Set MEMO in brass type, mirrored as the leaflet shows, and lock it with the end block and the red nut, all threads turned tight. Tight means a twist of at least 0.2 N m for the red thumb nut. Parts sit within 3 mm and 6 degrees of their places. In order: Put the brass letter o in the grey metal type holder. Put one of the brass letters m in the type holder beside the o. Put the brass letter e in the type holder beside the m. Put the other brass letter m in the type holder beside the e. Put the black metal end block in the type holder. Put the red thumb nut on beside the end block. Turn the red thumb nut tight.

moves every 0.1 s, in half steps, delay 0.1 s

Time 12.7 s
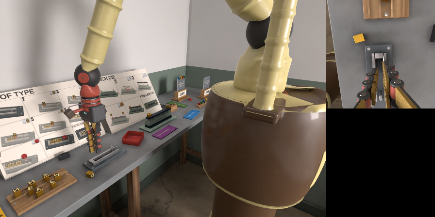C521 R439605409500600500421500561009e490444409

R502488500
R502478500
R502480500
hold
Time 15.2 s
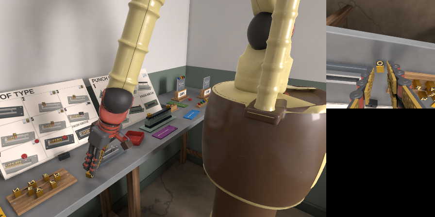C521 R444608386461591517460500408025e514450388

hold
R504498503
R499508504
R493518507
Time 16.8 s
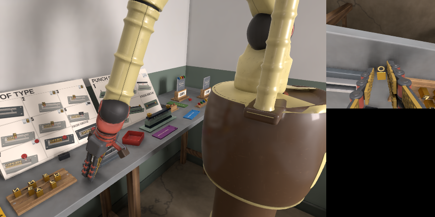C521 R440616388462591517459500409025e511458389

hold
hold
hold
hold
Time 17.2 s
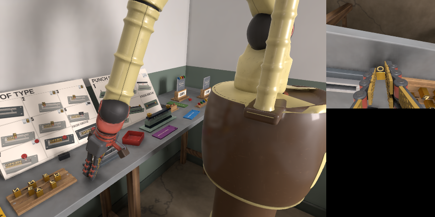C521 R440616388462591517459500409016e511458389

hold
R504496501500500502490
hold
hold
hold
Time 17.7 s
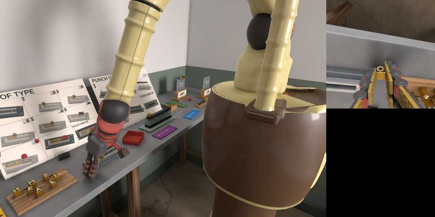C521 R440616388461591517459500409016e511458389

hold
hold
R504480501
R502464500502498498500
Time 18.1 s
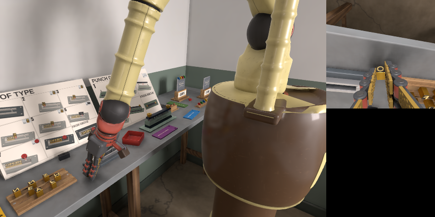C521 R440615388461591517459500409016e512457389

R498460498515484486500
R496468497529470475500
R495482495536462466500e434486458
R497490493537460462500
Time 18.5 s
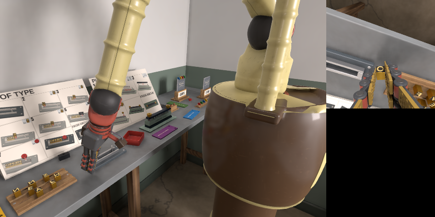C521 R439608387472592526479521405016e502450383

R499492494536456458500
R501494494535454451500
R499494494532452447500
R497494493530450442500
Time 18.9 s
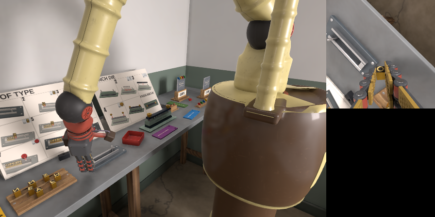C521 R438607386493590543522544413016e493454375

R497496493527450440500
R497496493525454437500
R497496493522454435500
R497498491518456432500
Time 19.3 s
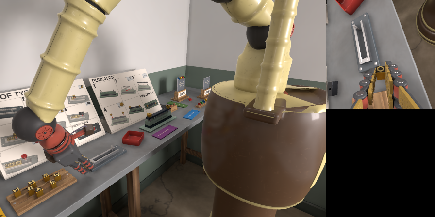C521 R436607384515579560569535437016e486469369

R497504493514460431500
R499512496511468439500
R500520498508476455500
R502526500504488476500
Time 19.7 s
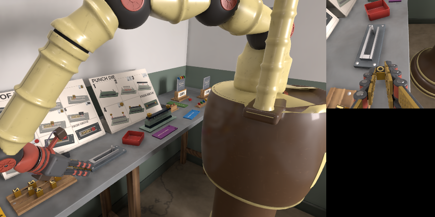C521 R435610383532563571590502458016e482491365

R504524501
R504512501500498500500
hold
hold
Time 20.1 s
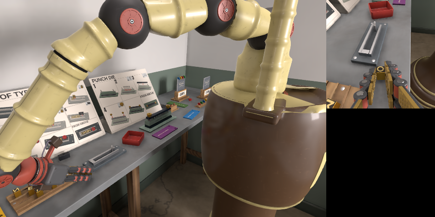C521 R435613383532562572591500459016e482496364

hold
hold
R504500501
R504504501
R504504501
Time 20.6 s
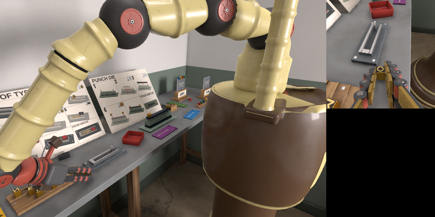C521 R435614383532562572591500459016e482497364

hold
hold
hold
hold
R504496503500500500512
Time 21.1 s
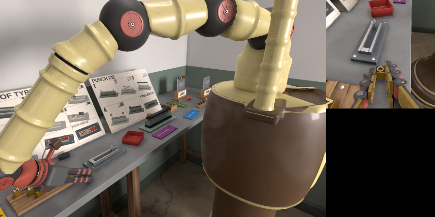C521 R435615383532562572591500459016e482497364

hold
hold
hold
hold
hold
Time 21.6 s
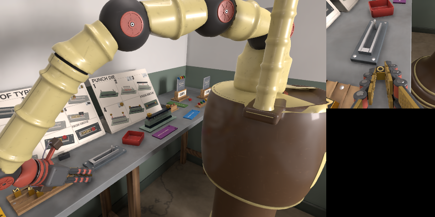C521 R435615383532562572591500459019e482497364

hold
hold
R501492496
R498482489
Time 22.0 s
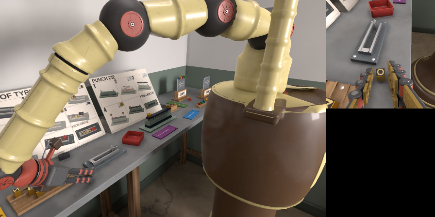C521 R435615383532562572591500459028e482497364

R496474485493500503500
R498470489476500512500
R504470501458500519500
R508472510447500523500
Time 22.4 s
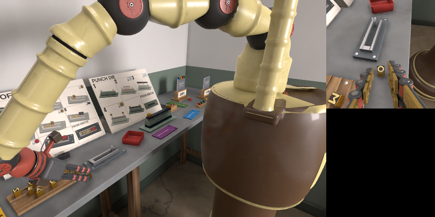C521 R434610381527575561592500460028e483480367

R511480516441502524500
R511482516439502526500
R511480516434502527500
R509482516441500526500
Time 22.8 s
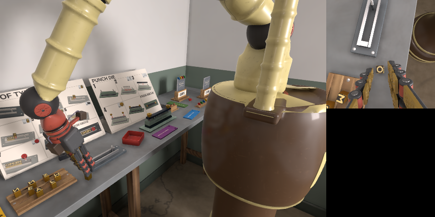C521 R437607384510597521591500459028e488452385

R506490513458500519500
R503500509476500510500
hold
hold
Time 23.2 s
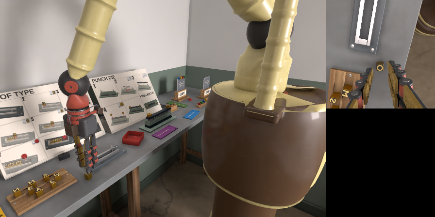C521 R437607386500600500591500460028e490446394

hold
hold
hold
R504512503
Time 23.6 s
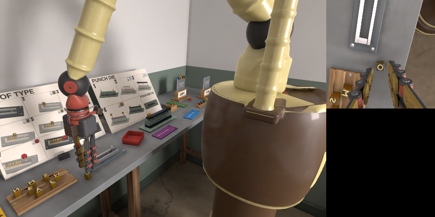C521 R437606386500600500591500460028e490446395

R504528503
R504534503
R502528502
R502518500500500502500
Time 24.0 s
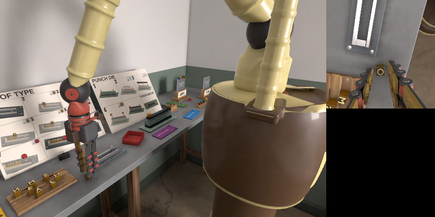C521 R437613386501600500591500459028e487452394

R504508501
hold
hold
R504496501500500500482
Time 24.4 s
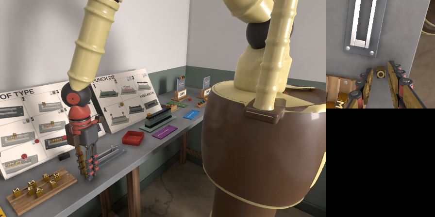C521 R437615386500600500591500459028e487453394

hold
hold
hold
hold
hold
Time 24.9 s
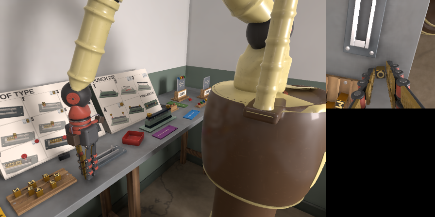C521 R437615386500600500591500459017e487453394

hold
hold
hold
R502496500500500500490
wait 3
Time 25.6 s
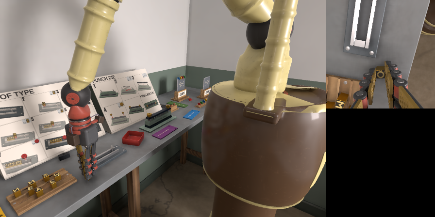C521 R437615386500600500591500459016e487453394

hold
hold
hold
R504478501
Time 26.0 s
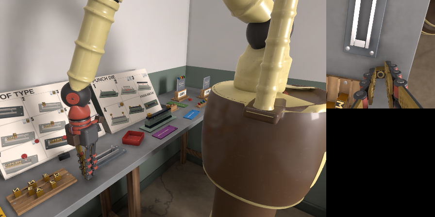C521 R437615386500600500591500459016e487453394

R504458503
R504438513500504500500
R509432532500510500500
R515448568500518500500
